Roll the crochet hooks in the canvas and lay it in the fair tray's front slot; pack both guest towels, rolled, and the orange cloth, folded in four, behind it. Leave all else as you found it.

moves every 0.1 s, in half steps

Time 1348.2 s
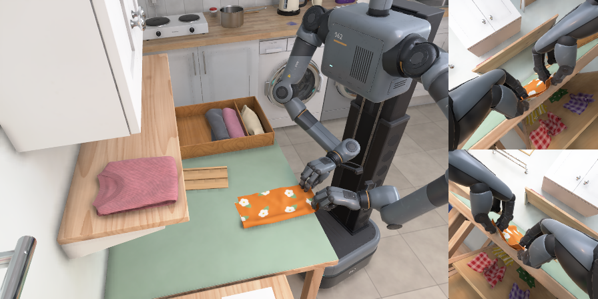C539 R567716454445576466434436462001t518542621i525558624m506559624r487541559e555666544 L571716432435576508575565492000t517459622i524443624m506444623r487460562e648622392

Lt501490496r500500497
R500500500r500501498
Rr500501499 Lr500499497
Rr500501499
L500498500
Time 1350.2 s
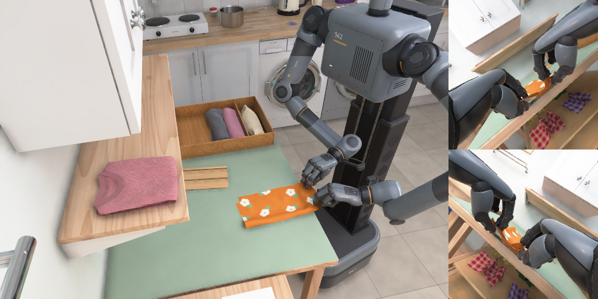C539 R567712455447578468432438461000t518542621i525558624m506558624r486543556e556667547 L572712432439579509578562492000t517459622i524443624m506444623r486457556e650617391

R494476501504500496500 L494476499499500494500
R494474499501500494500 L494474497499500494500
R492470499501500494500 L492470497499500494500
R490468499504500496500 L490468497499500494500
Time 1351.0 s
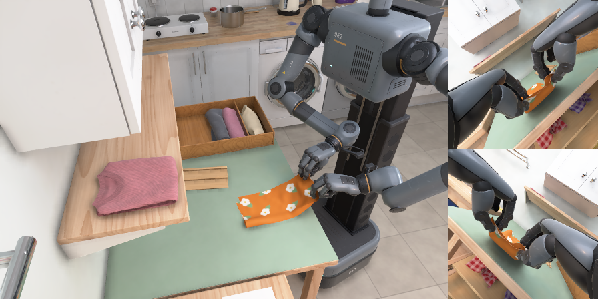C539 R564700454453583471428444459000t518542621i525558624m506558624r486543556e551664549 L568700431446584508583555492000t517459622i524443624m506444623r486457556e654605390

R494484499502500498500 L494484499500500498500
R494488501 L496488498
L498492500
R498498500500500500500
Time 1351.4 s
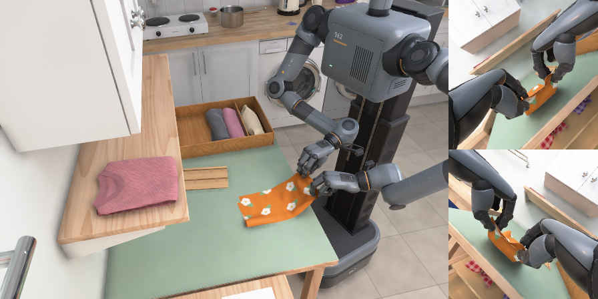C539 R563698454453584471427445459000t518542621i525558624m506558623r486543556e550664550 L567698431446584508583554492000t517459622i524443624m506444623r486457556e655603390

R500500500
hold
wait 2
R498496500 L496498498500500498500
R494492499500500498500 L492494499
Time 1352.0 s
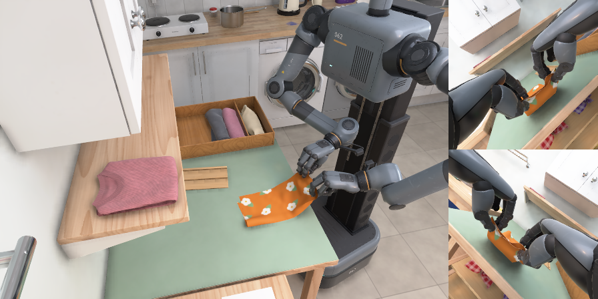C539 R562697454453584471427445458000t518542621i525558624m506558623r486543556e550664550 L567697431447584508584554492000t517459622i524443624m506444623r486457556e655602390

R490488497502500498500 L490488497500500498500
R486486497502500498500 L488484497
R484482498502500498500 L484478498500500498500
R480476498502500498500 L480476498500500496500
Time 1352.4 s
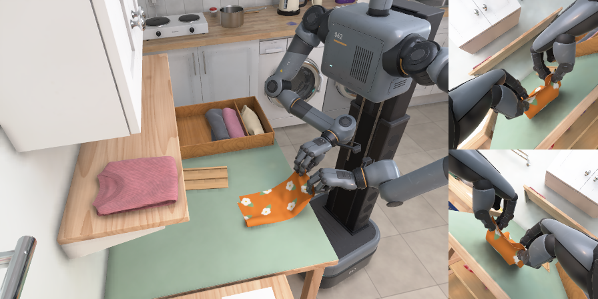C539 R559693453455585473426447458000t518542621i525558624m506558623r486543556e548663551 L564693430448585508585552491000t517459622i524443624m506444623r486457556e655600390

R477470496502500496500 L476472497500500496500
R473468495502500496500 L473468495500502496500
R471466495502500496500e478486500 L473468495499502494500
R473466495502500496500 L473466495499500494500
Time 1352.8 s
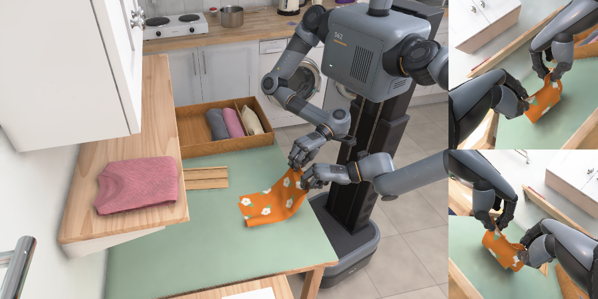C539 R554686452458587474425450457000t518542621i525558624m506558623r486543556e544661551 L558687429452587508587549491000t517459622i524443624m506444623r486457556e655596390

R473468495504500496500 L473466495498500496500
R473466495 L473466495498500496500
R474466497502500496500 L473466495500500496500
R474466497502500496500 L473466495500500496500
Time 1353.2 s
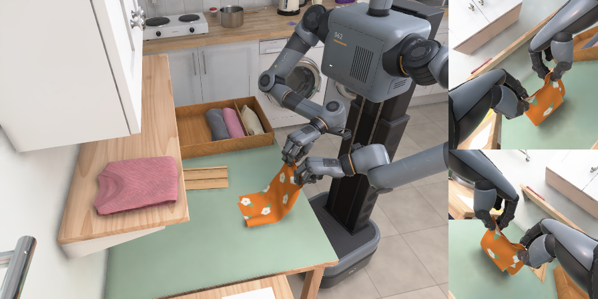C539 R548679451461589475423454456000t518542621i525558624m506558623r486543556e541659552 L552679428455589507588546490000t517459622i524443624m506444623r486457556e655593390

R473466495502500496500 L473466495500500496500
R473466495504500496500e483488496 L473466495500500496500
R474466497e481486494 L473468495500500496500e492484499
R476466497502500498500e485488495 L473466495500500496500
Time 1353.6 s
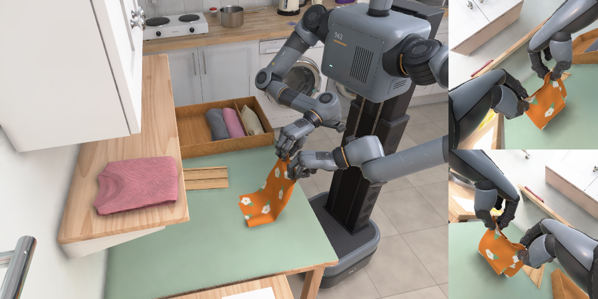C539 R542672450463590477422457455000t518542621i525558624m506558623r486543556e537656551 L546672427457590507590543490000t517459622i524443624m506444623r486457556e654590390

R475466495502500496500e489490495 L475466495500500496500
R473466495e489490495 L475466495500500496500
R476464497502502498500e487488495 L475466495
R476464497 L475466495498500498500
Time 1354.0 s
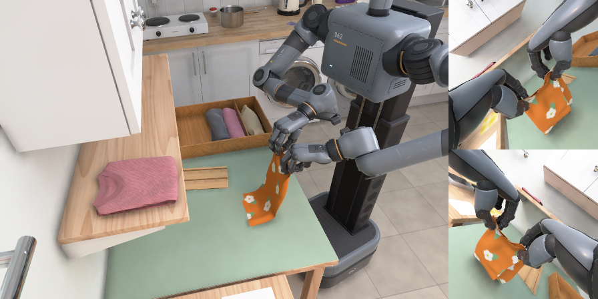C539 R537664449466591478421459455000t518542621i525558624m506558623r486543556e535654550 L541664426460591507591541490000t517459622i524443624m506444623r486457556e652587390

R476466497502500498500 L475466495498500498500
R474466497 L475466495500498498500
R476466497502500498500 L476466497500498498500
R476466497 L475464495498500496500
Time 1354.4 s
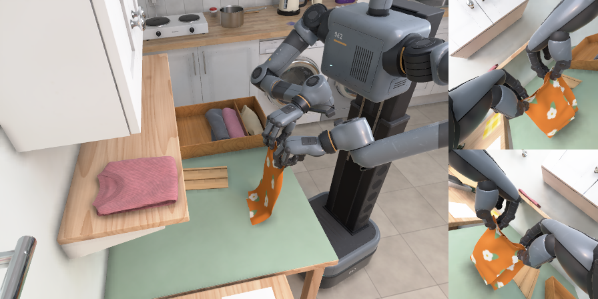C539 R531657448467592479420461454000t518542621i525558624m506558623r486543556e533651548 L535657425462592506592539490000t517459622i524443624m506444623r486457556e650584390

R476464497500500498500 L477464494
R476464497502500498500 L477466494500500498500
R477464496502500498500e485484488 L477466494
R477464496502500498500 L475464495500498498500
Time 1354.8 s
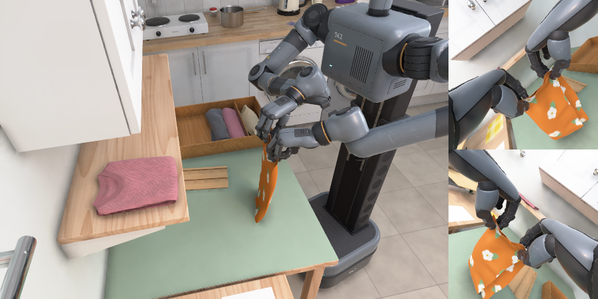C539 R526649447469593480420463453000t518542621i525558624m506558623r486543556e530649546 L530649424463593506592537490000t517459622i524443624m506444623r486457556e647579391

R476464497 L477464494500500496500
R476464497500500498500 L477464494498500496500
R480468498 L479468496
R482472498502502498500 L481472496
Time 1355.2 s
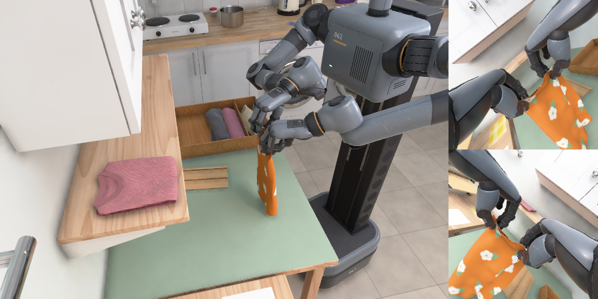C539 R521642446470593481419465453000t518542621i525558624m506558623r486543556e528646544 L525642423465594505593535489000t517459622i524443624m506444623r486457556e643572392

R486476497 L485478495500500498500
R488480497i499494498 L490482497
R490486499500500500500 L492486499
R494490501 L494490499
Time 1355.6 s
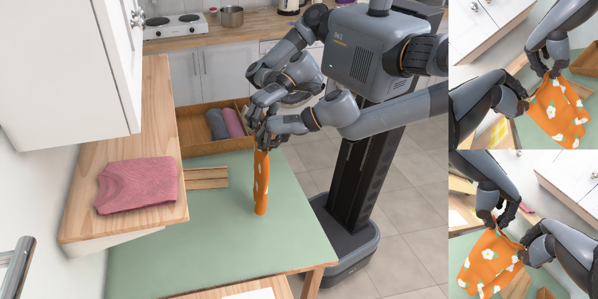C539 R519638446471594481418466453000t518542621i525558624m506558623r486543556e527644542 L523638423466594506593534490000t517459622i524443624m506444623r486457556e641568393

hold
L500498500
R500500500
hold
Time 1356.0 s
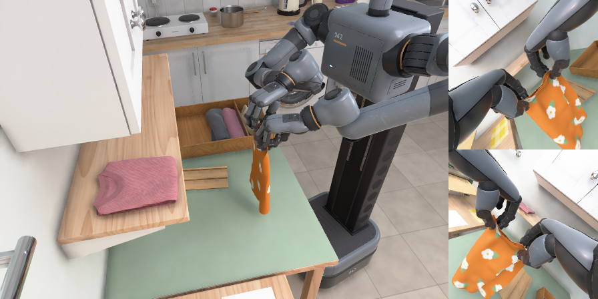C539 R518637445471594481419465453000t518542621i525558624m506558623r486543556e527644542 L523637423466594506593534490000t517459622i524443624m506444623r486457556e641567394

hold
hold
hold
hold
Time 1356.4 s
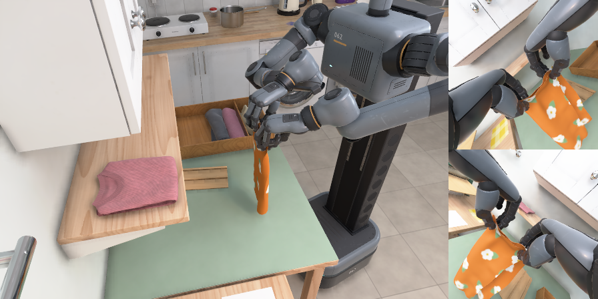C539 R518637445471594481419465454000t518542621i525558624m506558623r486543556e527644542 L523637423466594506593534489000t517459622i524443624m506444623r486457556e641567394

hold
hold
hold
hold
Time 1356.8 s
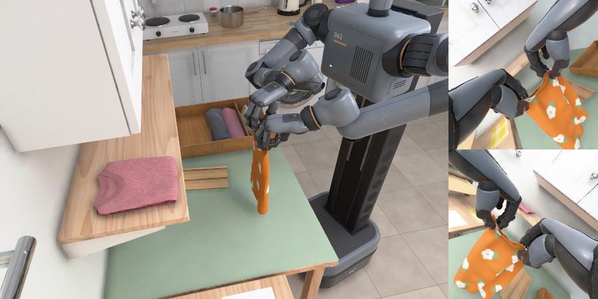C539 R518637445471594481419465453000t518542621i525558624m506558623r486543556e527644542 L523637423466594506593534489000t517459622i524443624m506444623r486457556e641567394

hold
hold
hold
hold
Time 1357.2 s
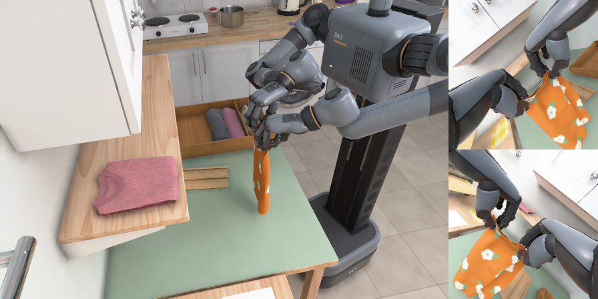C539 R518637445471594481419465453000t518542621i525558624m506558623r486543556e527644542 L523637423466594506593534489000t517459622i524443624m506444623r486457556e641567394

R492502501 L494502499
R484502498 L484502498
R476502497 L475500495
R467502493e491490507 L467502493
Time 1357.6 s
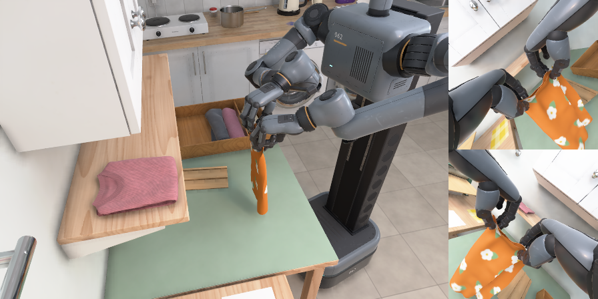C539 R515637445471594481419466453000t518542621i525558624m506558623r486543556e526643542 L519637422466594506593534489000t517459622i524443624m506444623r486457556e637567393

R459502492e489488507 L461502492
R455502491500500498500e491490507 L457504490
R453504489 L453504491
R451506489 L449504489
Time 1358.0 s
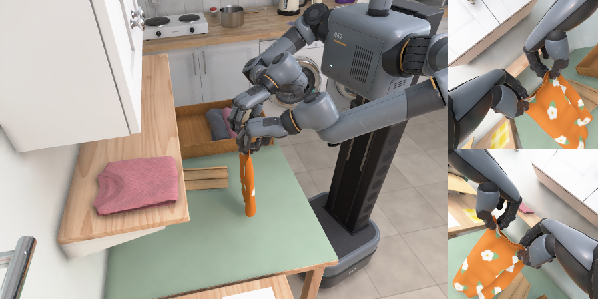C539 R505638442472594482418466453000t518542621i525558624m506558623r486543556e524641543 L509638420466594505593534489000t517459622i524443624m506444623r486457556e628568393

R451506489 L453506489
R455508491 L459508492
R463510492 L465508494500498500500
R469510493 L471510493
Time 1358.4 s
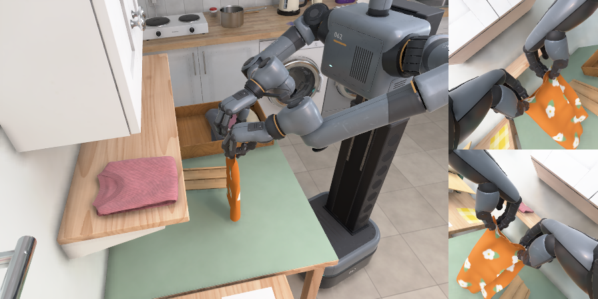C539 R495640440472594482418467453000t518542621i525558624m506558623r486543556e523640544 L500640418467594505594534490000t517459622i524443624m506444623r486457556e620570394

R477510494 L475508495500500500500
R483510496 L481510496
R488512497 L490510499
R494512501 L496510498
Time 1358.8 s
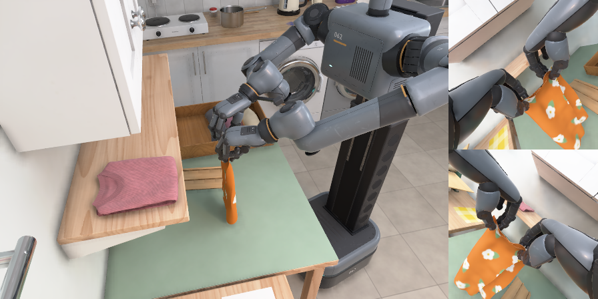C539 R492642439472594482418466453000t518542621i525558624m506558623r486543556e523640544 L496642417467594506594534490000t517459622i524443624m506444623r486457556e615572394

R502516502 L502516502
R510520501500500502500 L508520503500500502500
R514526503 L516526502
R519530504498498502500e505512514 L520530502500500502500
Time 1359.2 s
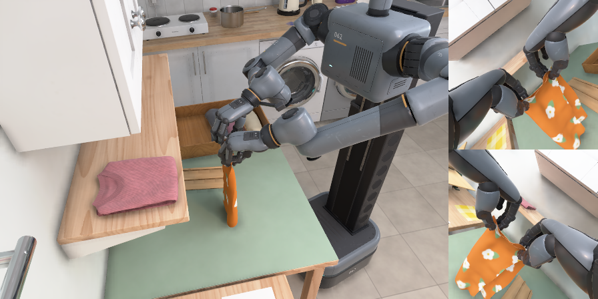C539 R494647440471594481419465453000t518542621i525558624m506558623r486543556e524642545 L498647417466594506593534490000t517459622i524443624m506444623r486457556e617577392

R523536504e508514515 L522534502500500504500
R525536505498500502500e511516513 L525538505
R527538505 L527538505
R527538505500500502500 L527538505500500502500
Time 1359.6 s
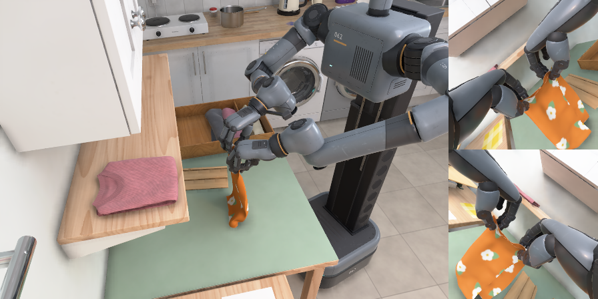C539 R499655441470593480419464453000t518542621i525558624m506558623r486543556e527645548 L504655418464593506593536490000t517459622i524443624m506444623r486457556e621585389

R527538505498500502500 L527536505500500504500
R527536505498500504500 L527536505500500504500
R529536507498500504500 L527536505500500504500
R529536507498500504500 L529536505501500506500
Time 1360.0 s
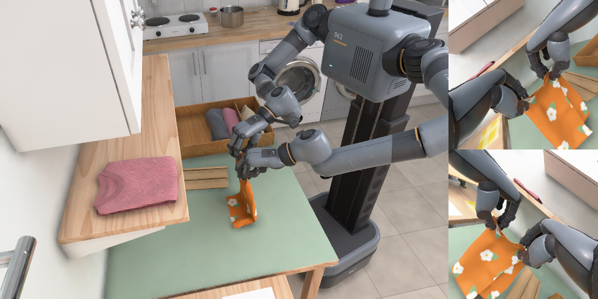C539 R505664442467592479420461454000t518542621i525558624m506558623r486543556e530650551 L509664419461592506592539490000t517459622i524443624m506444623r486457556e628595387

R531538507496500504500 L531538507501500506500
R533540507496500504500e513514513 L533540507501500506500
R535540508496500504500e513512513 L533540507501500506500
R533540509498500504500e515514510 L535540506503500506500
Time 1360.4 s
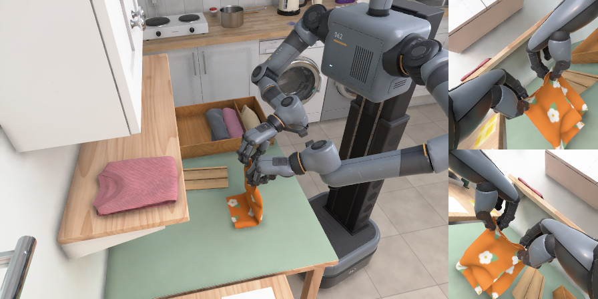C539 R512672443464590477422457455000t518542621i525558624m506558623r486543556e534653554 L517672421457590506590543490000t517459622i524443624m506444623r486457556e636607388

R535542508498500504500 L535540508503500506500
R535540508496500504500 L535540508501500506500
R537540508496500504500 L537540508501500506500
R537538508498500504500 L537540508501500506500
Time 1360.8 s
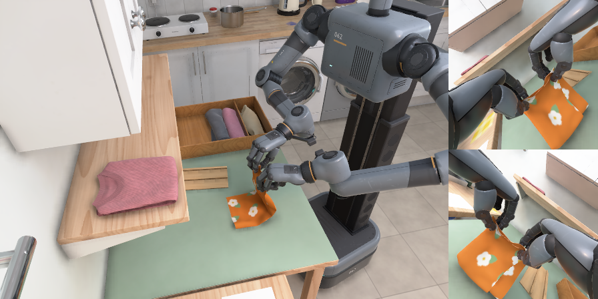C539 R520681445461588475423453456000t518542621i525558624m506558623r486543556e538657556 L524681423453588507588547490000t517459622i524443624m506444623r486457556e646620391

R537538508499500506500 L535538506501500506500
R535538508497500506500 L535538506501500506500
R533536509496500504500e513508505 L535536508
R533534509498500504500 L535536506500500504500
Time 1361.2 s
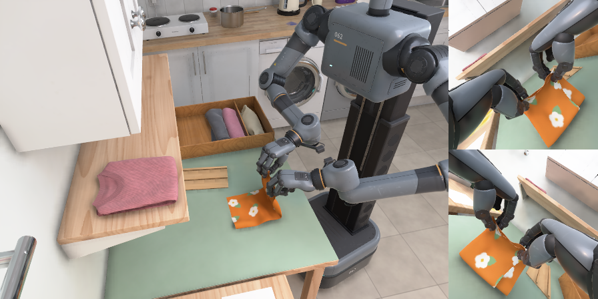C539 R528689447457586473425449457000t518542621i525558624m506558623r486543556e542660557 L532689424450586507586550490000t517459622i524443624m506444623r486457556e658634400

R533534507498500504500 L533534507501500506500
R533532507498500504500 L533534505501498506500
R531530509496500504500 L533530507501498506500
R531532509496500504500 L533532507500500504500
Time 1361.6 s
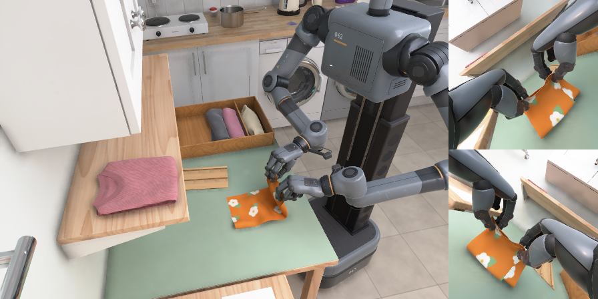C539 R535696448454584471427446458000t518542621i525558624m506558623r486543556e546662557 L539696426446584508584554491000t517459622i524443624m506444623r486457556e669649416

R529530507 L531532507500500504500
R529532507498500504500 L529532507501500506500
R529530509498500504500 L531530505e520534580
R531528509498498504500 L531528505500498504500e517526571
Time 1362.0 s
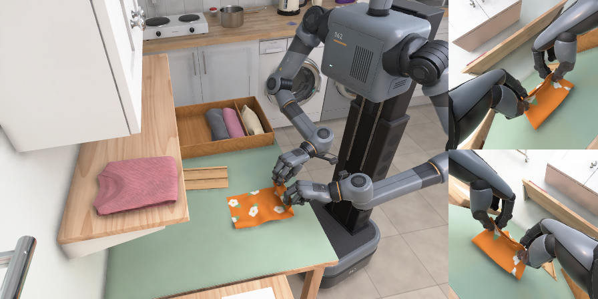C539 R541703450451582470429443459000t518542621i525558624m506558623r486543556e550664557 L546703427443582508582557491000t517459622i524443624m506444623r486457556e675657434

R529526509496500504500e510506497 L529526507501498506500
R527524507496500504500 L527524505501500506500
R525520507498500504500 L527520505500500504500
R525516505498500504500 L525516505500500504500
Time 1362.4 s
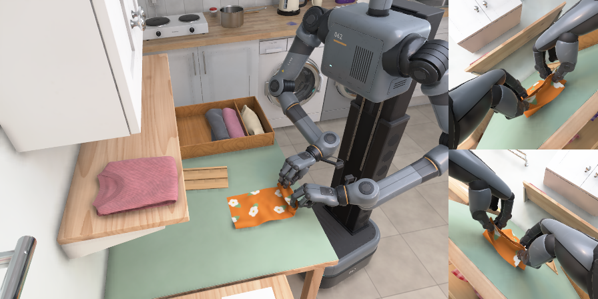C539 R547708451449580468431440460000t518542621i525558624m506558623r486543556e553666557 L552707429440580508579561492000t517459622i524443624m506444623r486457556e678660447

R525512505 L523514504
R523512506 L523512504500500502500
R521512506500500502500 L523510504500500502500
R521510506498500502500 L523510504500500502500
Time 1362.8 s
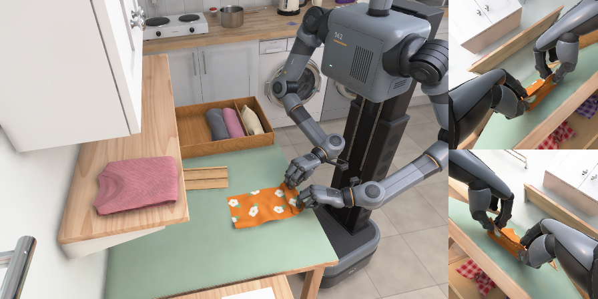C539 R552710452447578468432438461000t518542621i525558624m506558623r486543556e556667556 L556710429438578508578562492000t517459622i524443624m506444623r486457556e680660453

R521508504 L521510504
R519508504498500502500 L518508502500500502500
R517506504 L516506502
R515504505 L514504503
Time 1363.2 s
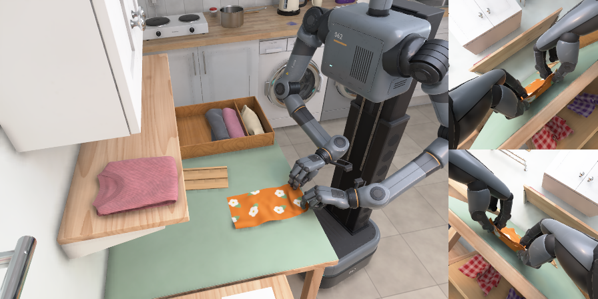C539 R556712453446577467433437461000t518542621i525558624m506558623r486543556e558668556 L560712430437578509577563492000t517459622i524443624m506444623r486457556e681660457

R512502503 L512502501
R508502501 L508502501500500502500
R506500501500500502500 L506502501
R504500502 L504500500
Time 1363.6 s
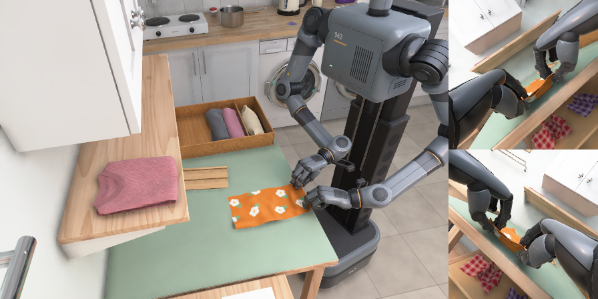C539 R558712453446577467433436461000t518542621i525558624m506558623r486543556e559669555 L562712431437577509577564492000t517459622i524443624m506444623r486457556e682659459

L502498500
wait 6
R500498500
Rt500504499i500496499m500497499r500499502
R500498500498500500500t499495501i500501500m500502500r500499505
Rt499489502i500504501m500505501r500497507
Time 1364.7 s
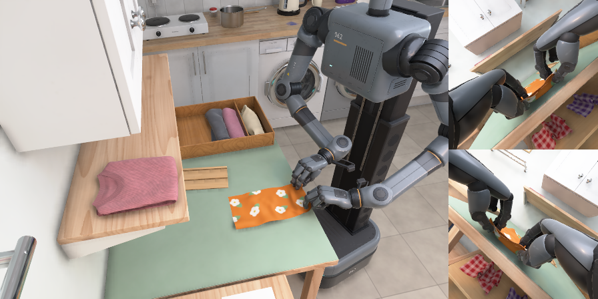C539 R558712453446577466433436462001t518541622i525558624m506558624r487542559e560669555 L562712431437577509577564492000t517459622i524443624m506444623r486457556e682659459

Rr500498507
Rt499492502i500504501m500504501r500499506
Rt500496501
Rr500501501
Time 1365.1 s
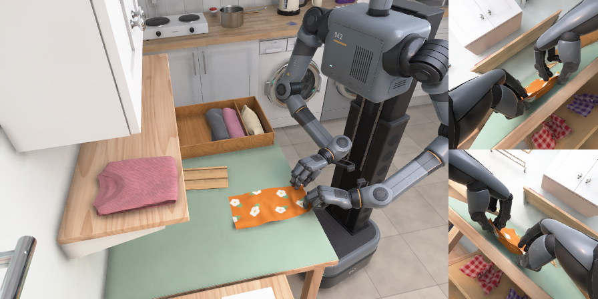C539 R558712453446577466433436462016t517531624i525563625m506564625r487540567e560669555 L562712430437577509577564492000t517459622i524443624m506444623r486457556e682659459

hold
R504500502
R508500503
R515498505
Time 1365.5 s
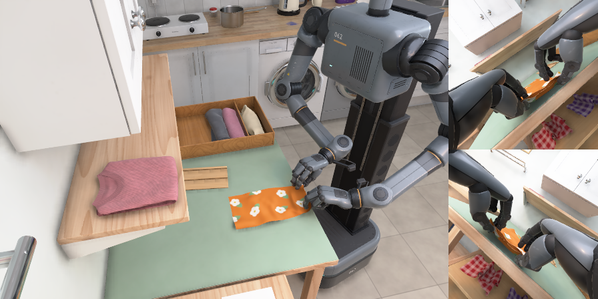C539 R559711454446577466433436462016t517531624i525563625m506564625r487540566e560669555 L562712431437577509577564492000t517459622i524443624m506444623r486457556e682659459

R519498508e504502498
R523498510
R523498510502500498500
R519498510
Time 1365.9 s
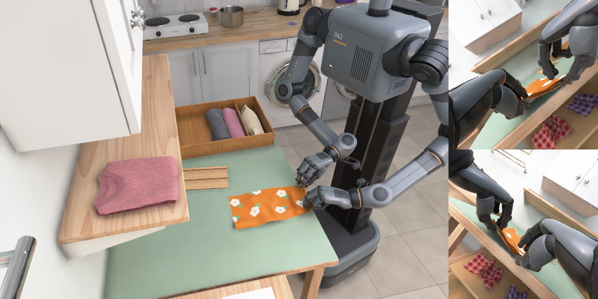C539 R564711456446578467433437461017t517530624i525563625m506564625r487540566e561669556 L562712431437577509577564492000t517459622i524443624m506444623r486457556e682659459

R515498510i500501500
R509496511502500498500
R501492510505500493500t500499500i500501500m500501500
R493482513507502489500
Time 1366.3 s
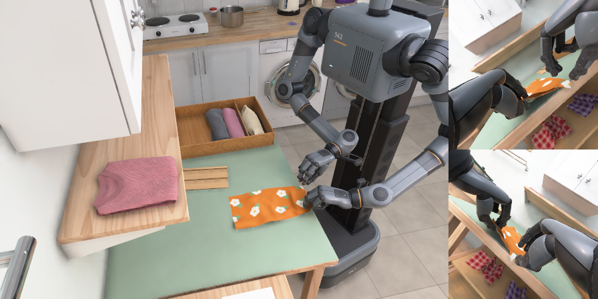C539 R565710458449580469431440460018t517529624i525564625m506564625r487540566e562670558 L562712431437577509577564492000t517459622i524443624m506444623r486457556e682659459

R490474515508502485500t500498500i500502500m500502500
R484466520508500485500
R482462520509500487500e478490524
R478462520509500487500t500499500i500501500m500501500
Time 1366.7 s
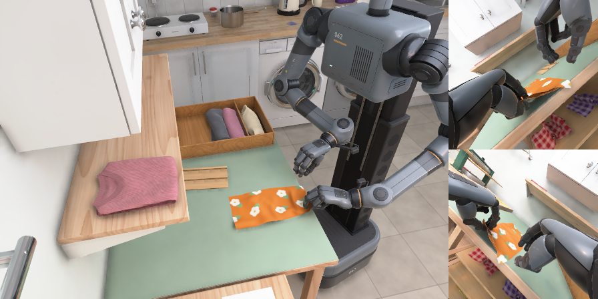C539 R562702462458587475424451457022t517528624i525566625m506566625r487540566e559668564 L562712431437577509577564492000t517459622i524443624m506444623r486457556e682659459

R478464518510502485500t500498500i500502500m500502500
R478474516510502485500
R477484512509500487500
R475492507509498489500
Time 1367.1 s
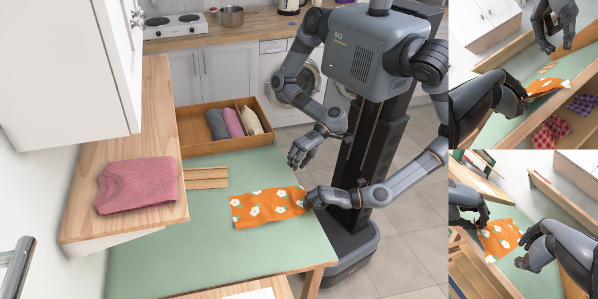C539 R558698466468593481420463454025t517526624i525568625m506568625r487540566e556667568 L562712431437577509577564492000t517459622i524443624m506444623r486457556e682659459

R470496503507496489500
R466498502507494489500
R460500500507494491500e471484511
R456500499507494491500
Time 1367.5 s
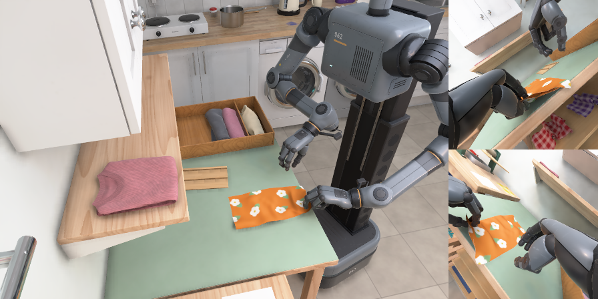C539 R550698466476596485419472448025t517526624i525568625m506568625r487540566e551664571 L562712431437577509577564492000t517459622i524443624m506444623r486457556e682659459

R452500499507494491500
R449502497507494489500
R445504496507494489500
R443502496507494489500e468480503
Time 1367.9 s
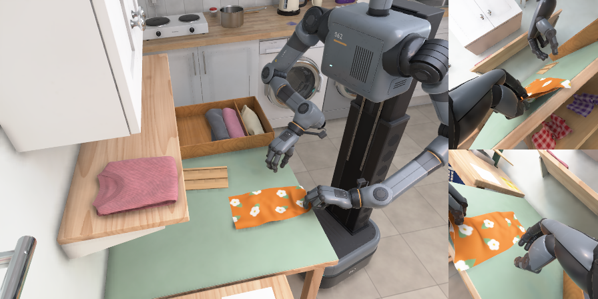C539 R539698466485598490420482443025t517526624i525568625m506568625r487540566e546660573 L562712431437577509577564492000t517459622i524443624m506444623r486457556e682659459

R443502496507494491500e466478502
R445502494507494491500
R445502492507494489500
R447502493507494489500
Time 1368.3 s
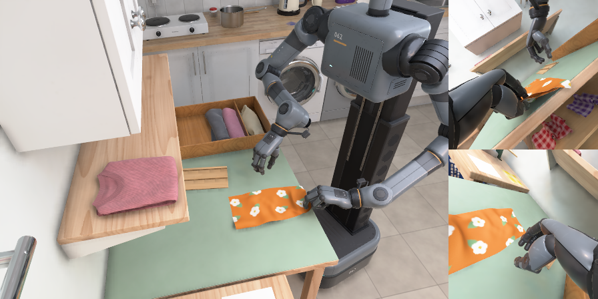C539 R527699464493600495422491438025t517526624i525568625m506568625r487540566e539656572 L562712431437577509577564492000t517459622i524443624m506444623r486457556e682659459

R449502493507494491500
R453504493507494491500
R457504490505494489500
R461506490505494491500e476480486
